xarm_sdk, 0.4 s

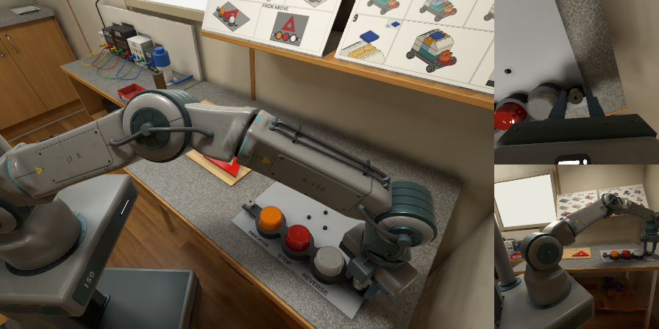R 743 -69 833, -1 0 -100, 56 -83 0, 35. Base. Camera 559 -288 1355, -7 73 -68, 100 5 -5
arm.set_servo_cartesian([742.7, -69.2, 833.2, -179.8, 0.2, 34.3])
arm.set_gripper_position(273)
base.move(0.0, 0.0, 0.0)

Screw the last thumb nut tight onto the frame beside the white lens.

arm.set_servo_cartesian([742.8, -68.2, 832.3, -179.8, 0.2, 87.1])
base.move(0.2, 0.0, 0.0)
